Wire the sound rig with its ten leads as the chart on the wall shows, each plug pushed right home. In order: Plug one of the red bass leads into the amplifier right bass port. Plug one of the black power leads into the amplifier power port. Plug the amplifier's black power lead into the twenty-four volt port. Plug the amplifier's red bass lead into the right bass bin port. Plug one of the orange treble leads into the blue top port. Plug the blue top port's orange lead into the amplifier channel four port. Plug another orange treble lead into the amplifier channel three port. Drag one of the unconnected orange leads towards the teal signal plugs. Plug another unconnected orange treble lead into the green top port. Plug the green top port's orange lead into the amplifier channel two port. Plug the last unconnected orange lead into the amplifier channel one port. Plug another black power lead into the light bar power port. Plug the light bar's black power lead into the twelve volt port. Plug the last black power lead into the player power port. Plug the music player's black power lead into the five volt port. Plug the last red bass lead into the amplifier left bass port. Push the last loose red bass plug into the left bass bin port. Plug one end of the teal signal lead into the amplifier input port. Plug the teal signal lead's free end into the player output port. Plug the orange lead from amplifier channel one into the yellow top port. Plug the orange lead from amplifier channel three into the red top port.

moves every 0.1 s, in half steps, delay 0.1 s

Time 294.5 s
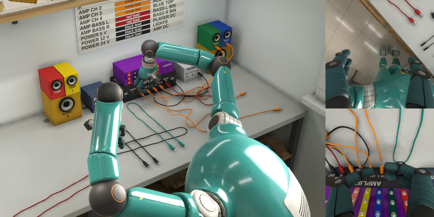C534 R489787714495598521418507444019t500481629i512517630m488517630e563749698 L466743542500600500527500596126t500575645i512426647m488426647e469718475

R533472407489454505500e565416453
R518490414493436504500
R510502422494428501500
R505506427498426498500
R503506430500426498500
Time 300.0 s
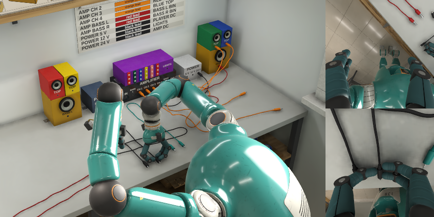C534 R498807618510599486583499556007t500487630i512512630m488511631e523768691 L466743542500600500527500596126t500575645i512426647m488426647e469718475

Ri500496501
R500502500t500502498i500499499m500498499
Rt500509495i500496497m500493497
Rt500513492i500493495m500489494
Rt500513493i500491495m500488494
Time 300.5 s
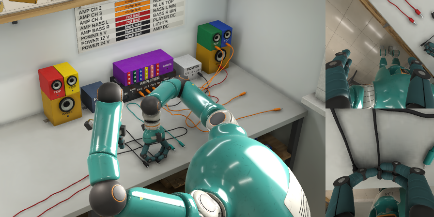C534 R498808618510599486583500556005t500488629i512509629m488510630e523768691 L466743542500600500527500596126t500575645i512426647m488426647e469718475

Rt500513492
hold
Ri500491495m500487493
hold
hold
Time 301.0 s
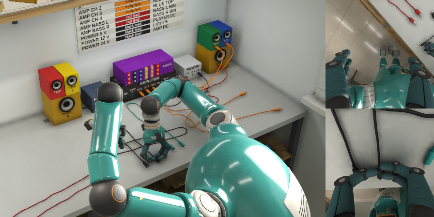C534 R498807618510598486583500556004t500488629i512508629m488510631e523768691 L466743542500600500527500596126t500575645i512426647m488426647e469718475

R500470500
R502436502500502500500
R506410517500514500500
R510400537500530500500
R516410562500550500500
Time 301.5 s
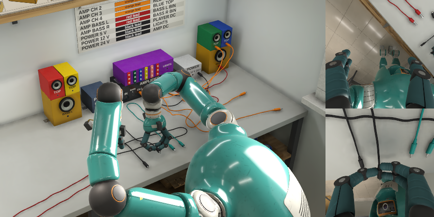C534 R499790621508599485589500546004t500488629i512508629m488510631e527759693 L466743541500600500527500596126t500575645i512426647m488426647e469718475

R522428583500568500500e628436532
R524436593498576500500
R525438595498578500500
R522440593500578500500
R522440591502576500500
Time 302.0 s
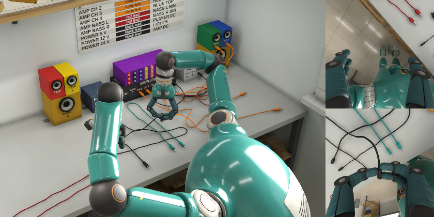C534 R504773644497598482599500485004t500488629i512508629m488510631e557745697 L466743542500600500527500596126t500575645i512426647m488426647e469718475

R522440593502576500500
R524442591500576500500e574472474
R521448579500566500500e549484479
R516458564500552500500
R509472543502536500500
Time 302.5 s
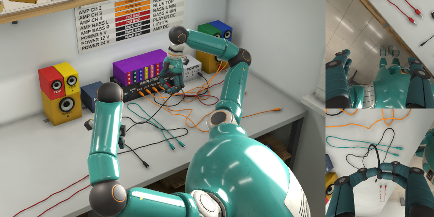C534 R510758667487598487568500427004t500488629i512508629m488510631e581736691 L466743542500600500527500596126t500575645i512426647m488426647e469718475

R506484525502522500500
R503494512
hold
hold
hold
hold
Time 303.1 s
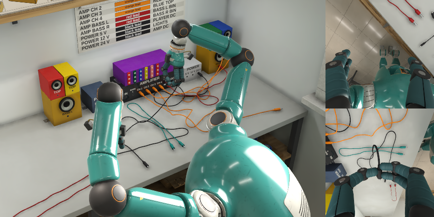C534 R511755673485598490557500418004t500488629i512508629m488510631e584734689 L466743542500600500527500596126t500575645i512426647m488426647e469718475

hold
B498501498
B496502497
B496502498
hold
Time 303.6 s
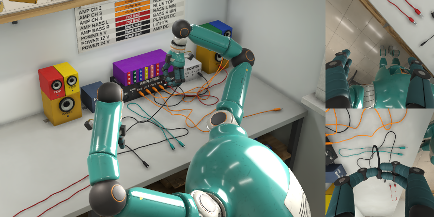C534 R512755672485598490557500418004t500488629i512508629m488510631e585734688 L466743542500600500527500596126t500575645i512426647m488426647e469718475

hold
hold
hold
hold
hold
